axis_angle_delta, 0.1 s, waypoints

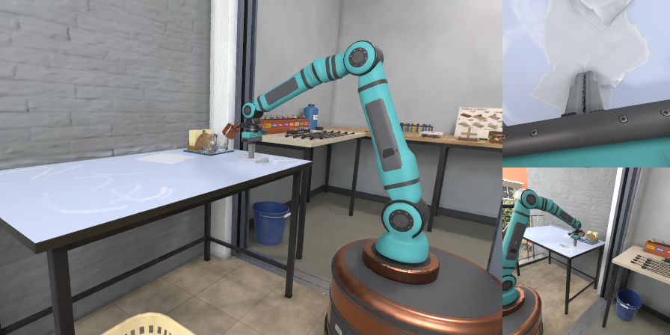R 779 -97 763, 0 0 -100, 13 99 0, 2. Base. Camera 30 1199 1015, 49 -85 -20, -86 -51 4

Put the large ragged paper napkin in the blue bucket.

position: 0.0 0.0 -0.2; rotation: -0.45 -0.36 -0.81 0.6; gripper: 0.0
base: 0.0 0.0 0.0
